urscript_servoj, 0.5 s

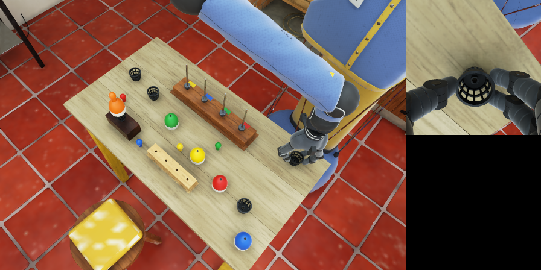R joints 98 -1 -111 122 -67 -4 65, 452 160 42, 0 0 -100, -83 56 0, 36, tips 0 -29 176, 15 29 178, -15 29 178. Torso joints 734. Base. Camera 981 293 992, -30 -36 -88, -80 60 2
servoj([1.7190, -0.0193, -1.9453, 2.1222, -1.1714, -0.0685, 1.1270])
rq_move(195)
set_thumb([0.000, -0.029, 0.176])
set_index([0.015, 0.029, 0.178])
set_middle([-0.015, 0.029, 0.178])
set_torso([0.734])
set_base([0.000, 0.000, 0.0000])

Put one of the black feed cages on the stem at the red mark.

servoj([1.8187, 0.1059, -1.8874, 2.2134, -1.1932, 0.0259, 1.1005])
rq_move(221)
set_thumb([0.000, -0.021, 0.174])
set_index([0.015, 0.022, 0.176])
set_middle([-0.015, 0.022, 0.176])
set_base([0.000, 0.000, 0.0001])
